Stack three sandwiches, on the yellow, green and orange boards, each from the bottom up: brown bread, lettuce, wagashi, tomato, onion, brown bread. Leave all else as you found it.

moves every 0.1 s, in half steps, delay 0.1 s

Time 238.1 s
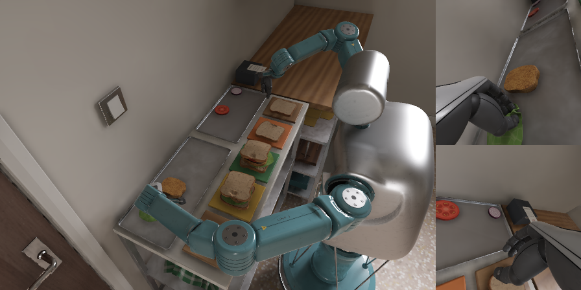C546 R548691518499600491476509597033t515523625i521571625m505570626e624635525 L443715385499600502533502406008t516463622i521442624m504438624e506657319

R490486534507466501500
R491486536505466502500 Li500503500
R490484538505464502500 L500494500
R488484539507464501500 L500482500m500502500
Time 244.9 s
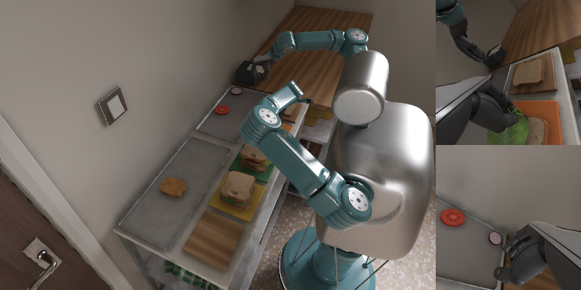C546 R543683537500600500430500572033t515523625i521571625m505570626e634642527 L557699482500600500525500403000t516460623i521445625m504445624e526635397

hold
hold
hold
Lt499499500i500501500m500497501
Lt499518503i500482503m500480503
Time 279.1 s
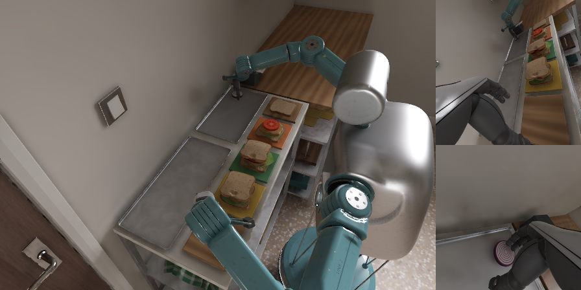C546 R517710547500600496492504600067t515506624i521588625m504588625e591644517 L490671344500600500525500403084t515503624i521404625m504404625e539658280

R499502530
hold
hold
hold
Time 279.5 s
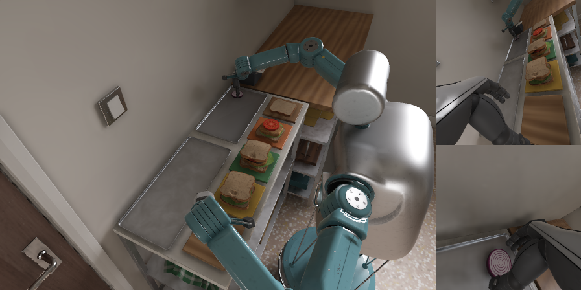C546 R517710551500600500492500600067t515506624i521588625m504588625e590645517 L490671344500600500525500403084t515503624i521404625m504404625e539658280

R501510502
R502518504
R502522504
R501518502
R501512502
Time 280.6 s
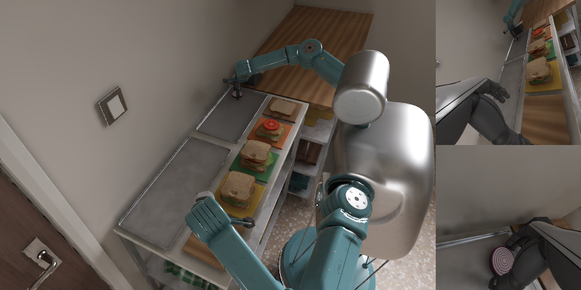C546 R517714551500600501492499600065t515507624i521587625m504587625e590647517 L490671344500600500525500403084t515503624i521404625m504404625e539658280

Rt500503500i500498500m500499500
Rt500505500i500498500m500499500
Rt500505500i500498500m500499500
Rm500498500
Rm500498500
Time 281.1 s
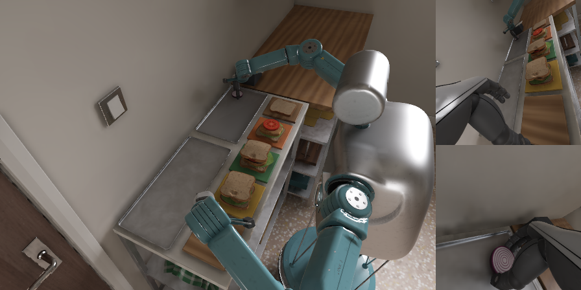C546 R517714551500600500492500600054t515513625i521581625m504582625e590647517 L490671344500600500525500403084t515503624i521404625m504404625e539658280

R501504502t501505500
Rm500498500
Ri500497500
hold
hold
R500504500
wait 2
R500500500
R500494500
R500486500
R501474497
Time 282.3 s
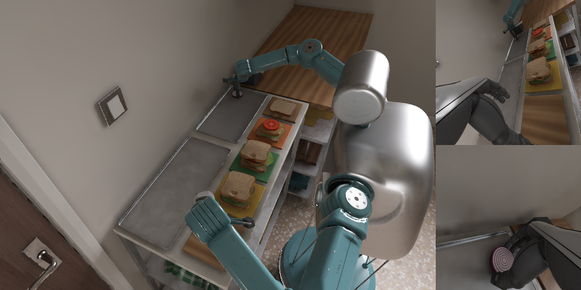C546 R517713551500600500492500600053t515513625i521581626m504581625e590646517 L490671344500600500525500403084t515503624i521404625m504404625e539658280

R504464494
R506460486
R512464474t499505500m500498500
R512476474
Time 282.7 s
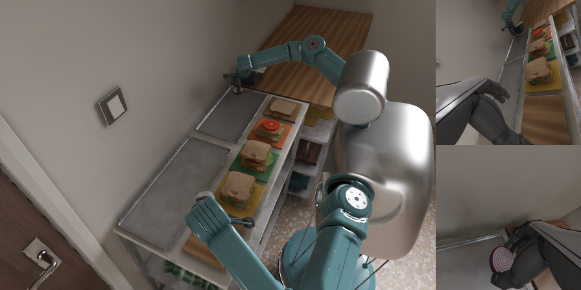C546 R518706549500600500492499600053t515513625i521581626m504581625e592643518 L490671344500600500525500403084t515503624i521404625m504404625e539658280

R508488485
hold
hold
hold
R511498477500502500500
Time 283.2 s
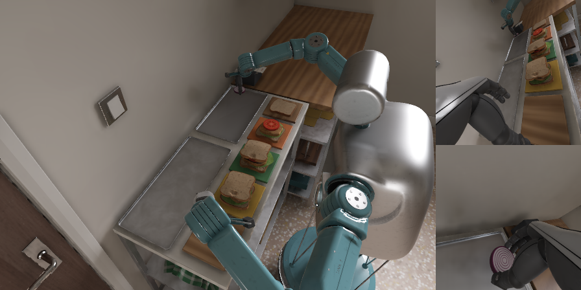C546 R520704546500600501492499600052t514514625i521581626m504581625e594641518 L490671344500600500525500403084t515503624i521404625m504404625e539658280

R522494449
R533488426500504500500
R539486412499506498500
R544486403499508498500
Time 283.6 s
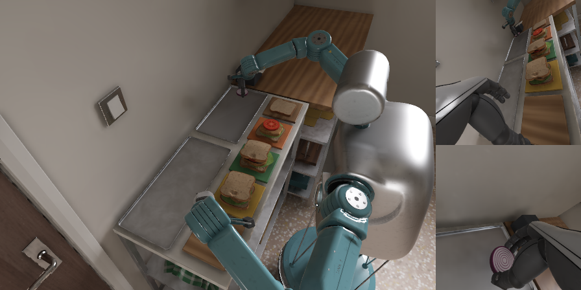C546 R525702535499600501494499600052t514514625i521581626m504581625e598637519 L490671344500600500525500403084t515503624i521404625m504404625e539658280

R547486399499510498500
R548484398499510498500
R548484397499510498500t501504499i500497500
R548486397497510499500
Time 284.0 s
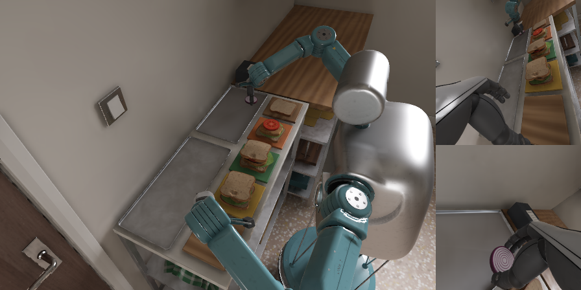C546 R534699514500600501501499600052t514514625i521581626m504581625e599632517 L490671344500600500525500403084t515503624i521404625m504404625e539658280

R548488397497508499500
R548492397499508498500
R546498398498508496500e465472464
R541506406498508496500e462464454
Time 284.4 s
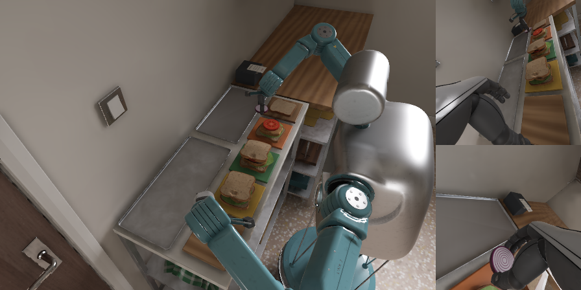C546 R544697493499600501507499600052t515514624i521581626m504581625e594628512 L490671344500600500525500403084t515503624i521404625m504404625e539658280

R535514421e465468455
R522524449e471490472
R511530477497502499500e480504487
R504524494e490508498
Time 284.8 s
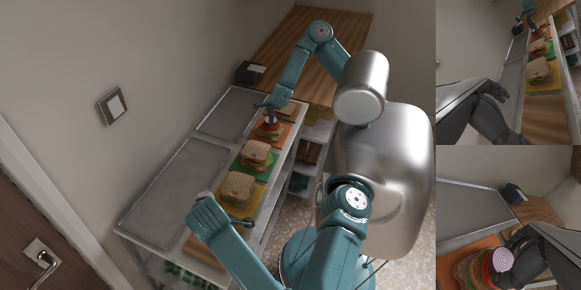C546 R550701479500600501509499600052t515513624i521581626m504581625e587625506 L490671344500600500525500403084t515503624i521404625m504404625e539658280

Re496506500
hold
hold
hold
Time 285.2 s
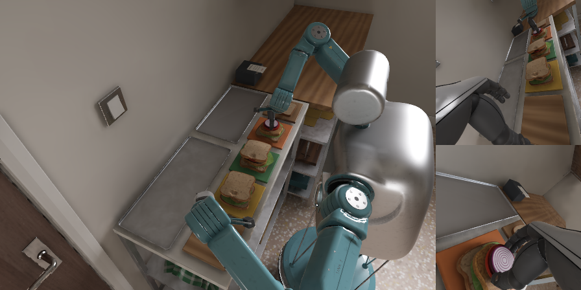C546 R550703479500600500510500599052t515514624i521581626m504581625e587625506 L490671344500600500525500403084t515503624i521404625m504404625e539658280

R500498500t500502500i500499500m500499500
Rt500501500i500500501m500499500
R500492500t500499500i500501500m500501500
R502486504t500498500i500502500m500502500
R508470521503502501500t500497500i500502499m500503500
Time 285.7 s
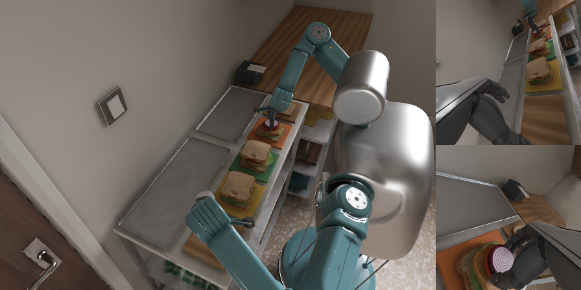C546 R550702479500600500510500600054t515513624i521582626m504581626e587625506 L490671344500600500525500403084t515503624i521404625m504404625e539658280

R518460542506506499500t500497500i500503500m500503500
R531470572510510497500t500493500i500506500m500507500
R539492594514516497500
R544506603516520497500m500504500e559512538
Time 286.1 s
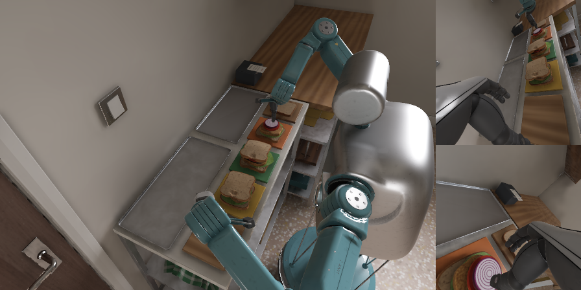C546 R555695490501600505515495599064t515508624i521587626m504587626e598624513 L490671344500600500525500403084t515503624i521404625m504404625e540658280

R545510601516518497500
R539516590514514497500
R531524574510510497500
R519518544505506497500
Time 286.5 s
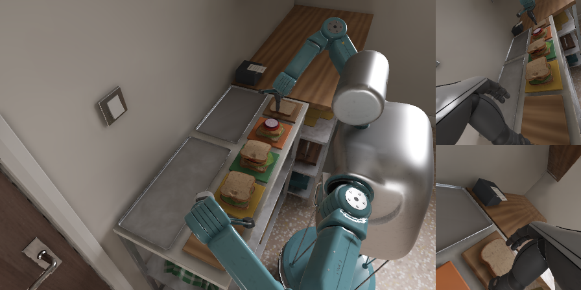C546 R564698510504599514527485595069t515505624i521589626m504589626e609628520 L490671344500600500525500403084t515503624i521404625m504404625e539658280

hold
hold
hold
hold
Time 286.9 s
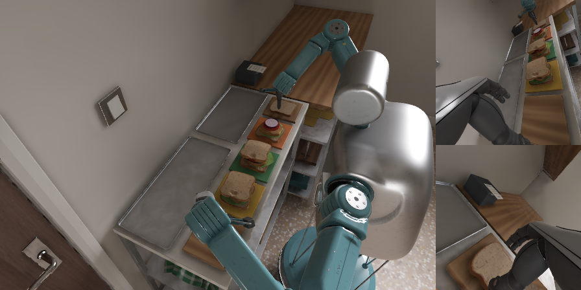C546 R565700514505599516528484595069t515505624i521589626m504589626e610629520 L490671344500600500525500403084t515503624i521404625m504404625e539658280

R499532503
R500558504
R502554508
R504532509e497508504
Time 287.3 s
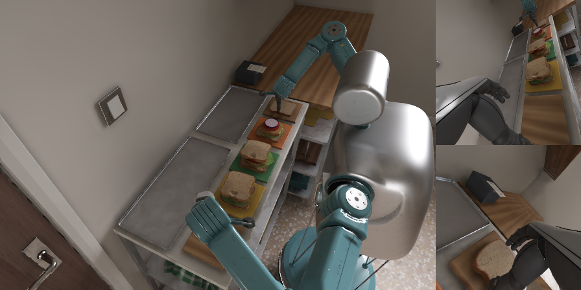C546 R565706515505599516528483595069t515505624i521589626m504589626e608632521 L490671344500600500525500403084t515503624i521404625m504404625e539658280

R512514516501500502500
R516504523
R519500529
R518500531
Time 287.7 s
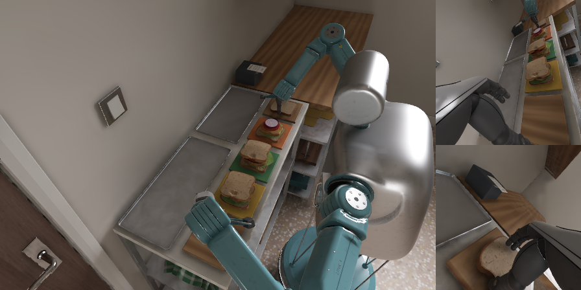C546 R568710519505599516528483594070t515504624i521589626m504589626e612634523 L490671344500600500525500403084t515503624i521404625m504404625e539658280

R518500531
R519500531
R519500529e540520514
R518498527e537528513
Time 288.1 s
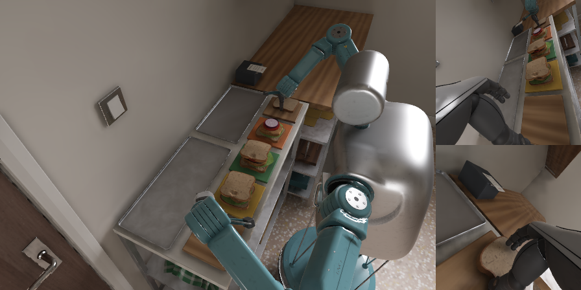C546 R572710525505599516528483594070t515504624i521589626m504589626e621637526 L490671344500600500525500403084t515503624i521404625m504404625e539658280

R510492515
R502484504
R496488497
hold
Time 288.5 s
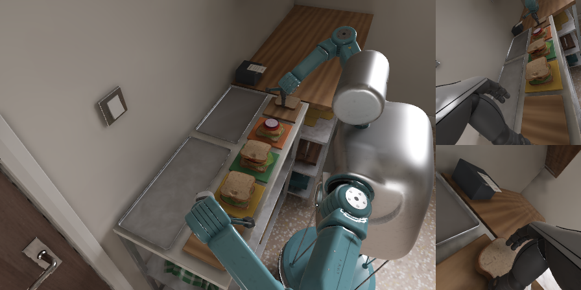C546 R573708528505599516528483594070t515504624i521589626m504589626e624639526 L490671344500600500525500403084t515503624i521404625m504404625e539658280

hold
R500500500
hold
R502498504493502504500t500506500i500496500m500494500
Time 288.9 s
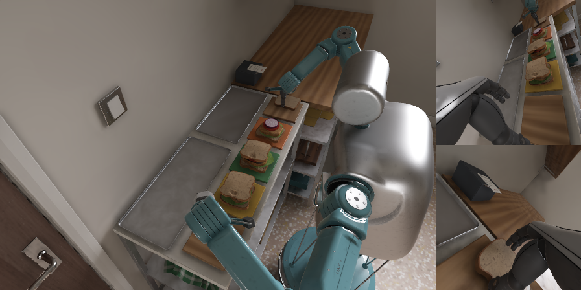C546 R573708528505599516528483594070t515504624i521589626m504589626e624638526 L490671344500600500525500403084t515503624i521404625m504404625e539658280

R505494511482506509500t500512500i500491500m500489500
R511492517475510512500t500512500i500490500m500488500e565534510
R517490521470512512500t500511500i500490500m500488500e571548510
R522492527470512512500t500510500i500488500m500488500e574554506
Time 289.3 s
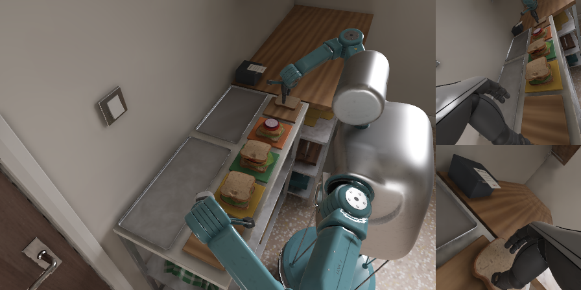C546 R575706530498600500535501594046t515517624i521578626m504577626e635645528 L490671344500600500525500403084t515503624i521404625m504404625e539658280

R527492529471512514500t500509500i500494500m500494500e571550499
R530494530473510513500t500502500i500493500m500496500e564546495
R527496529472510511500t500503500e556540492
R525502528470512512500t500504499i500494499m500496499e547536491
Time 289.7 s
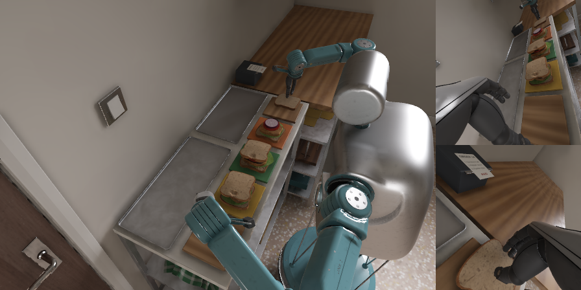C546 R580705535489598482540521589032t515523624i521570626m504570626e646652528 L490671344500600500525500403084t515503624i521404625m504404625e539658280

R519510524471512514500t500501500i500499500m500499500
R514518520473512513500t500501500
R511522517472512511500i500502500m500501500
R506518513478510511500
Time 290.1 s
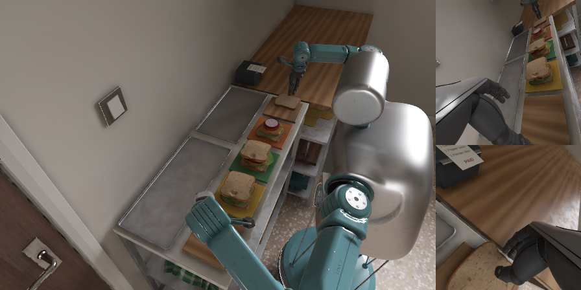C546 R583708539477589461545545577028t515525624i521568626m504568626e655660526 L490671344500600500525500403084t515503624i521404625m504404625e539658280

R501510506489504505500
hold
hold
hold
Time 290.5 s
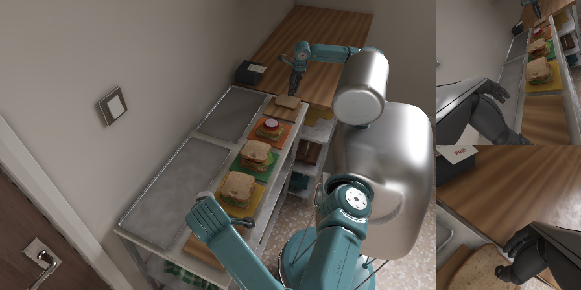C546 R583709540474587457545550574028t515525624i521569625m504568625e656661525 L490671344500600500525500403084t515503624i521404625m504404625e539658280

R499510494502500499500
R497520490
R498520492
R498512496
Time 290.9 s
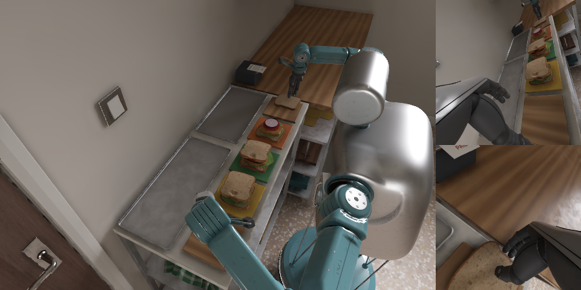C546 R583712538474587458545549574028t515525624i521569625m504568625e656661525 L490671344500600500525500403084t515503624i521404625m504404625e539658280

hold
R500502500
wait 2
R499502498491500504500t500506500i500494500m500494500
R498502496481500511500t500511500i500489500m500489500
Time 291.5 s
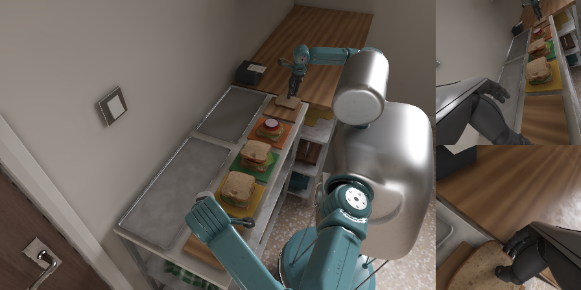C546 R583713538474587458545550574028t515525624i521568625m504568625e656661525 L490671344500600500525500403084t515503624i521404625m504404625e539658280

R499504498475500517500t500503500i500498500m500499500
R499504498473500518500t501507498i500496499m500498499
R497502499474500515500t501512497i500493498m500496499
R497500499479500512500t501512497m500495499
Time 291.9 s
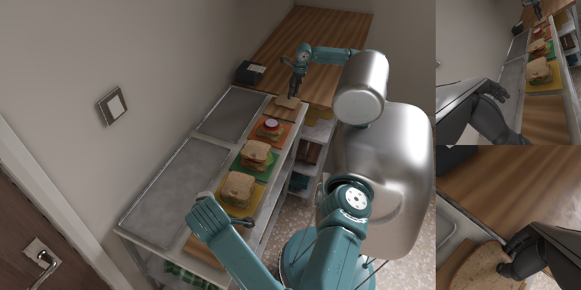C546 R582713537465574443539567564014t515533624i521562625m504563625e659663524 L490671344500600500525500403084t515503624i521404625m504404625e539658280

R498500496494500505500m500496499
R497496495505500497500i500496499
R497494495
R498492496t500505499m500498500
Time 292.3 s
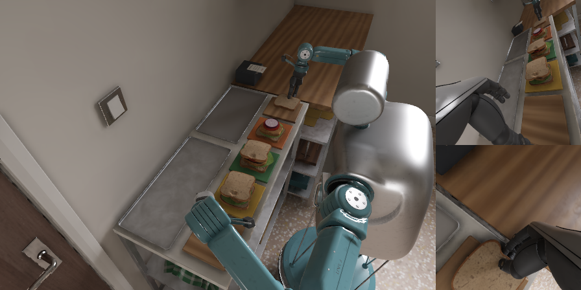C546 R582712536464572440537570561004t516539623i521557624m504559624e659663524 L490671344500600500525500403084t515503624i521404625m504404625e539658280

R498484496502500499500
R496474491
R490460485t501506498i499496499m500497499
R485448478
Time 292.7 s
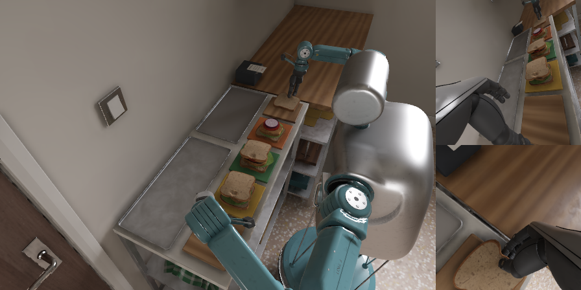C546 R581708535464572441537569562003t515540623i521556624m504558625e658662524 L490671344500600500525500403084t515503624i521404625m504404625e539658280

R481434471
R479426466
R482426467
R485434474
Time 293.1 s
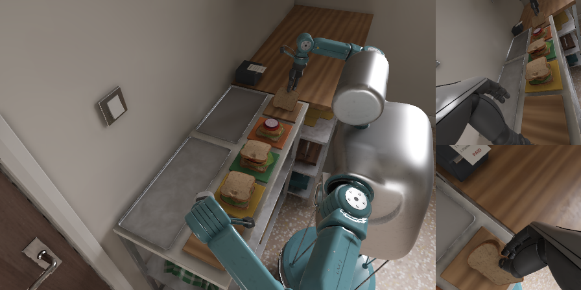C546 R577694529464572441537569562001t516540623i520556625m504557624e654658526 L490671344500600500525500403084t515503624i521404625m504404625e539658280

R493460486
R498484496i500496499
hold
Rt500506498
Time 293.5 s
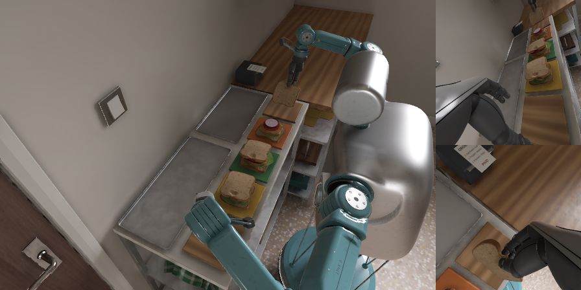C546 R576687526464572441537569562001t516540623i521556625m504557624e653656526 L490671344500600500525500403084t515503624i521404625m504404625e539658280

hold
hold
Rm500498500
Rt501506498
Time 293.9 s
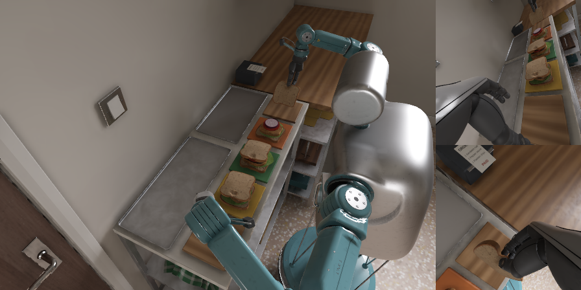C546 R576687526464572441537569562001t515540623i521556625m504557624e653656526 L490671344500600500525500403084t515503624i521404625m504404625e539658280

Ri500495498
hold
hold
hold
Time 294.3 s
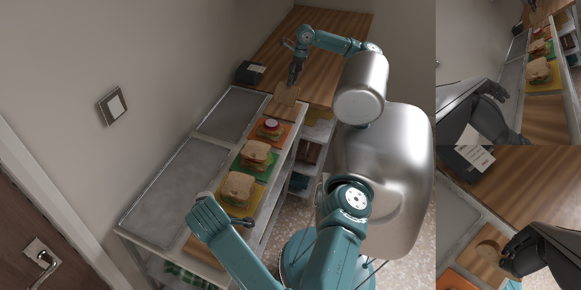C546 R576687526464572441537569562000t515540623i521555624m504556625e653656526 L490671344500600500525500403084t515503624i521404625m504404625e539658280

hold
hold
hold
hold
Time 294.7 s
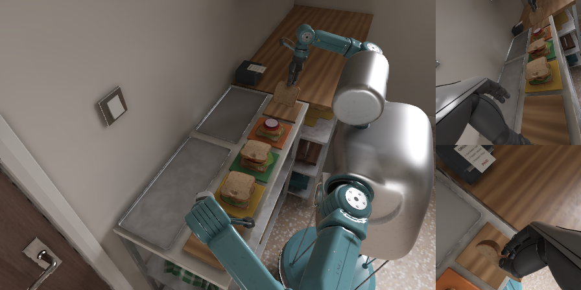C546 R576687526464572441537569562000t515540623i521555624m504556625e653656526 L490671344500600500525500403084t515503624i521404625m504404625e539658280

hold
hold
hold
hold
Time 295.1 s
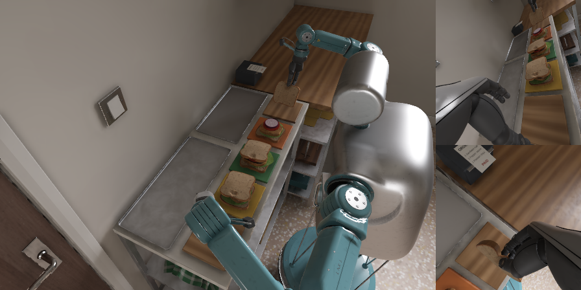C546 R576687526464572441537569562000t515540623i521555624m504556624e653656526 L490671344500600500525500403084t515503624i521404625m504404625e539658280

hold
hold
hold
hold
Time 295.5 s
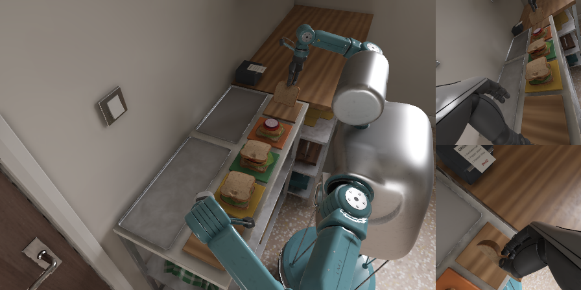C546 R576687526464572441537569562000t515540623i521555624m504556624e653656526 L490671344500600500525500403084t515503624i521404625m504404625e539658280

hold
hold
hold
R488496479
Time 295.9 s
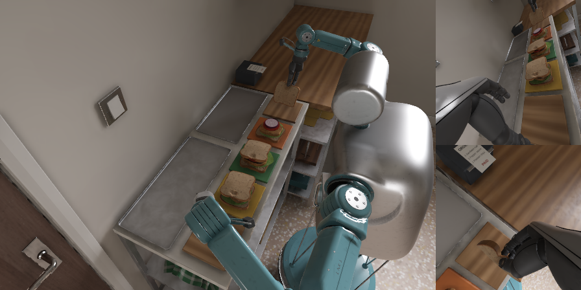C546 R576687526464572441537569562000t515540623i521555624m504556624e653656526 L490671344500600500525500403084t515503624i521404625m504404625e539658280

R476490456500498500500
R467484436502498499500e474468502
R460480424503498496500
R456478415505496497500
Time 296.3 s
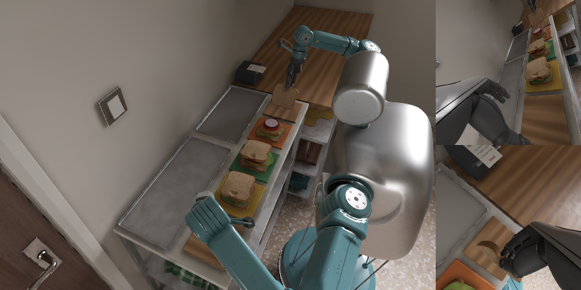C546 R571685517465573441537568563000t515540623i521555624m504556624e647650527 L490671344500600500525500403084t515503624i521404625m504404625e539658280

R454478411505496497500
R453478409505496497500
R453476407505496496500e424440490
R453476407505496496500e422434482
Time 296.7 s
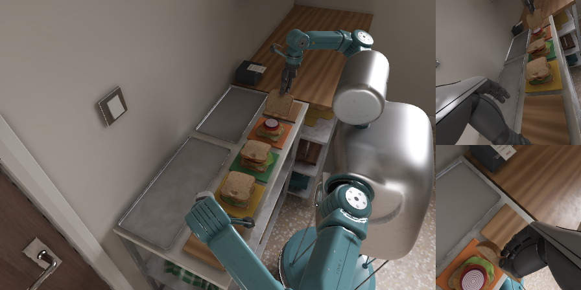C546 R561681498468577444537564567000t515540623i521555624m504556624e633639526 L490671344500600500525500403084t515503624i521404625m504404625e539658280

R452478410505496497500e421436474
R454482415504496498500e423446471
R460492422502498499500e430458470
R471512445502498499500
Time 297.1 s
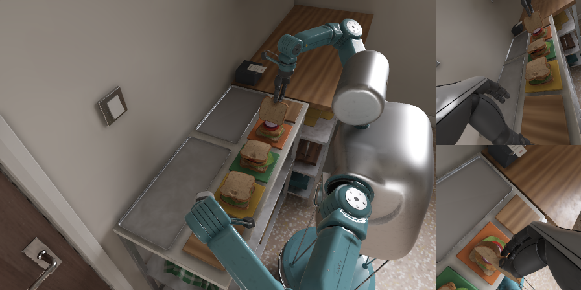C546 R551677479472579446537561570000t515540623i521555624m504556624e617627521 L490671344500600500525500403084t515503624i521404625m504404625e539658280

R485532469
R498546496
R509550518
R518544538
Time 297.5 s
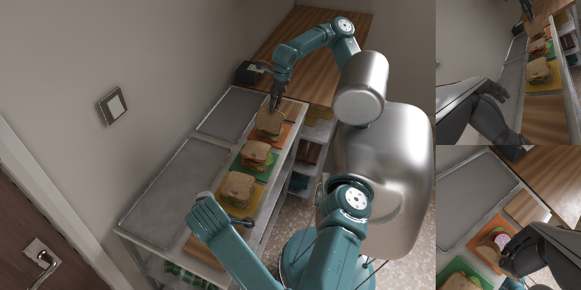C546 R549684474473580447536560571000t515540623i521555624m504556624e614629521 L490671344500600500525500403084t515503624i521404625m504404625e539658280

R527540551
R528544553
R524552544e537534517
R518552531e525524510
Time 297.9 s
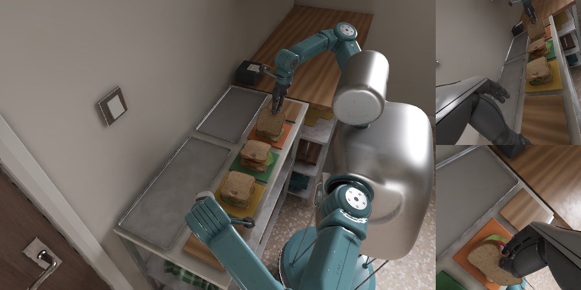C546 R554693484472580446536561571000t515540623i521555624m504556624e622637526 L490671344500600500525500403084t515503624i521404625m504404625e539658280

R510544520
R505526511
R502510504
hold
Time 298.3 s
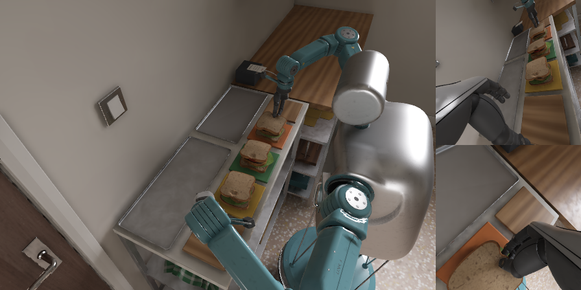C546 R556701488472580446536560571000t515540623i521555624m504556624e625640527 L490671344500600500525500403084t515503624i521404625m504404625e539658280

hold
hold
Rt501505499i500498499m500500499
R501500502t500496500i500504500m500506500
Rt500487501i500511501m500511501
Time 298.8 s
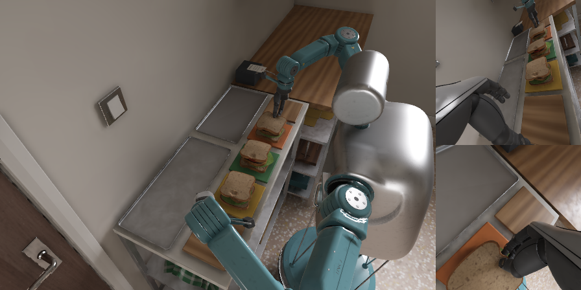C546 R556701488472580446536560571002t515540623i521556624m504557624e625640527 L490671344500600500525500403084t515503624i521404625m504404625e539658280

Rt500484501i500513501m500512501
hold
hold
hold
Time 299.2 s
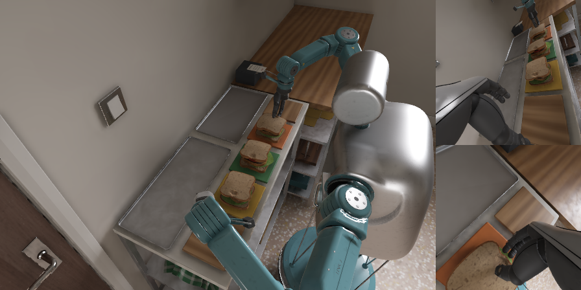C546 R556701488472580446536560571029t515525624i521569625m504569625e625640527 L490671344500600500525500403084t515503624i521404625m504404625e539658280

hold
R501498502
R502496504
R504494507
R504490509
